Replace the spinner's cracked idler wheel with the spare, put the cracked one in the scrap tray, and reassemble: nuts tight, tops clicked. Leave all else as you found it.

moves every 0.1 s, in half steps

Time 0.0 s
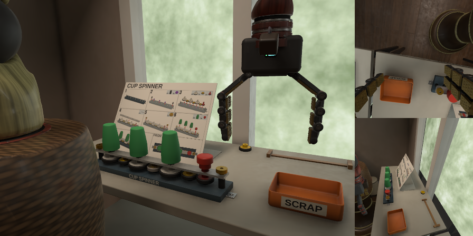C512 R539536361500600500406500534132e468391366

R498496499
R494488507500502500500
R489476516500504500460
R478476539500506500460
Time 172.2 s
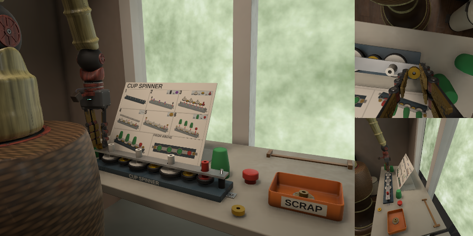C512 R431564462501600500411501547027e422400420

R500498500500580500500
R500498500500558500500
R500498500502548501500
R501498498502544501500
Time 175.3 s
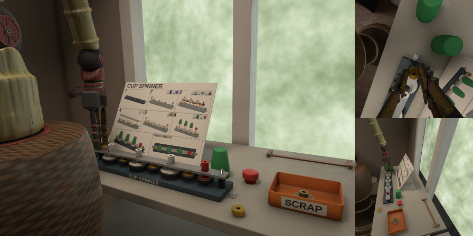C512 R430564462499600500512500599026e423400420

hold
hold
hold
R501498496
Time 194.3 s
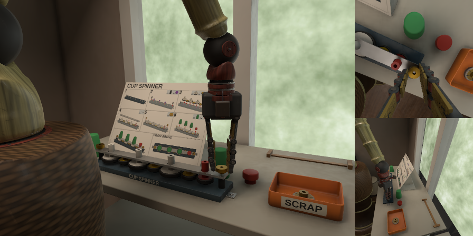C512 R525563403500600500598500480027e473405387

R500494500502610501510
R498494499500570500509
hold
R498496499501504498500
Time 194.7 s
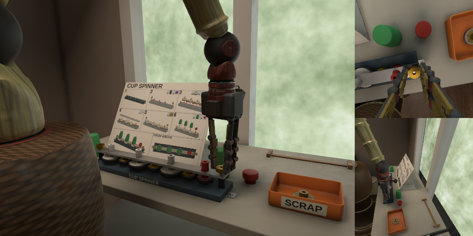C512 R526563403500600500574500433033e473405387

hold
hold
R499496498500490500500
R499496498500450500500
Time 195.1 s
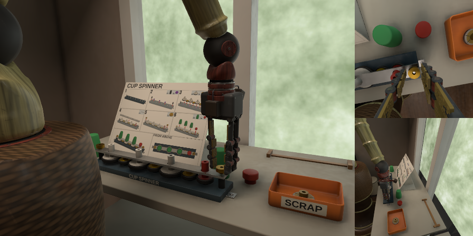C512 R526563403500600500576500435036e473405387

R499496498500406500500
R499498498500386500500
R499498498500382500500
R498496499500382500500
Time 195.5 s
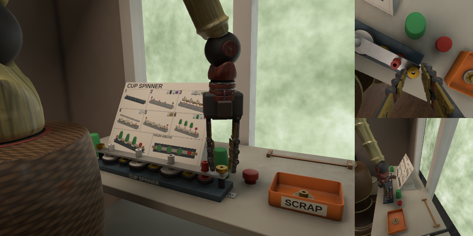C512 R526563403500600500600500506036e473406387

R498496499500380500500
R498496499501380498500
R496498499501382498500
R497496497500382500500
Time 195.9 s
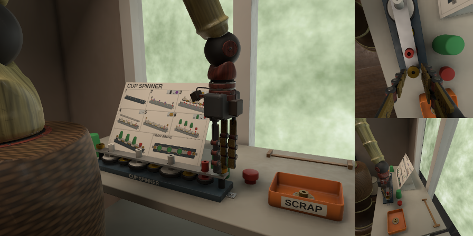C512 R526563403500600500558500582036e473405387

R499496498500382500500
R498496499500382500500
R498498499500380500500
R498498499500380500500
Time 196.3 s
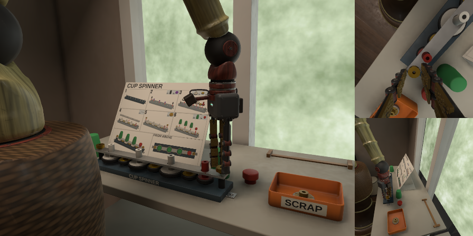C512 R526563403500600500473500596036e473406387

R498496499501382498500
R496496499501382498500
R496496499500382500500
R498496499500380500500
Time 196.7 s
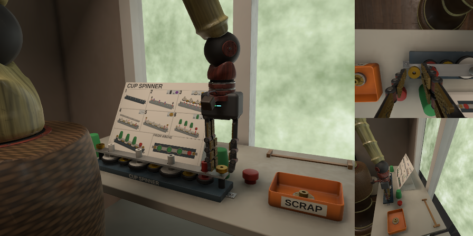C512 R526563403500600500408500540036e473406387

R500496500501380498500
R499498498501382498500
R497498497500382500500
R496496499500382500500
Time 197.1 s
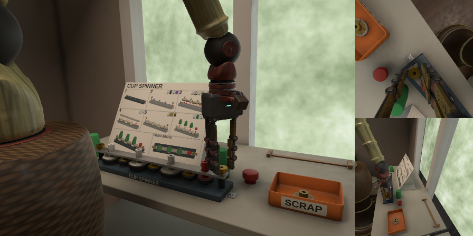C512 R526563403500600500412500453036e473406387

R498496499501380498500
R496496501501380498500
R496496501500390500488
R496496501500432500500
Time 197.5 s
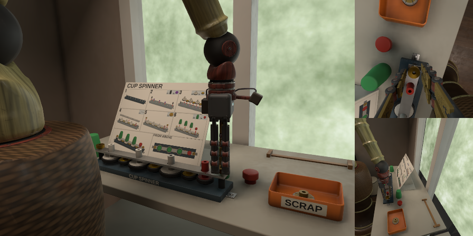C512 R526563403500600500478500402036e473405387

R498498499500474500500
hold
hold
hold
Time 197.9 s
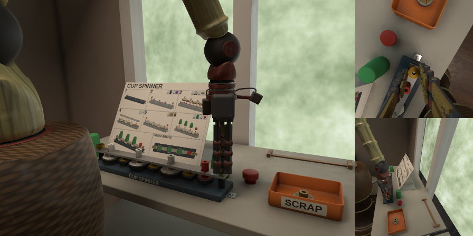C512 R526563403500600500490500401028e473406387

hold
R496496499
R496496499500502500496
hold
R496496499500500500500
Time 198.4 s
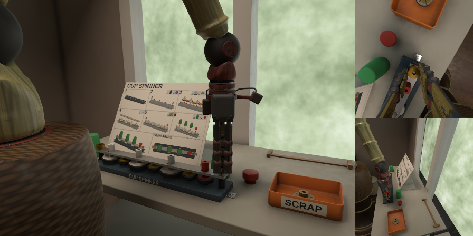C512 R526563403500600500489500401027e473406387

hold
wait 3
R496496499500550500500
R496496499500598500500
R496496499500618500500
